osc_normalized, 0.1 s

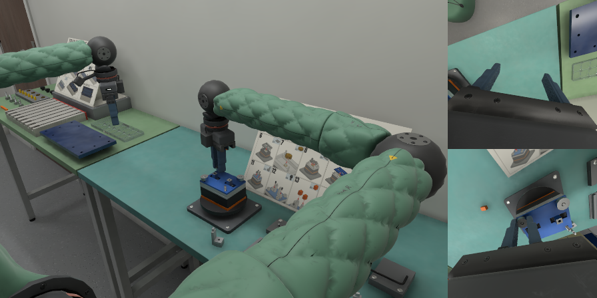R 775 70 970, 0 0 -100, -49 -87 0, 19. L 784 459 1064, 0 0 -100, 71 71 0, 88. Camera 6 -389 1487, 77 44 -46, 47 -88 -5

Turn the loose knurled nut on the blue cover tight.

[0.000, 0.000, 0.000, -0.011, -0.009, -0.332, 1.00, 0.000, 0.000, 0.000, 0.000, 0.000, 0.000, -0.60]
